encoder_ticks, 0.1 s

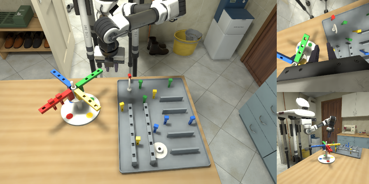R joints -64 110 76 118 55 100 -52, 590 8 222, -23 2 -97, 10 100 0, 26. Torso joints 658. Base. Camera 1158 36 761, -62 11 -78, 10 99 5
1319,3301,2913,3389,2677,3190,1453,26,658,0,0,2048

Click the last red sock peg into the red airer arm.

1214,3275,2919,3438,2673,3189,1411,26,659,0,0,2048
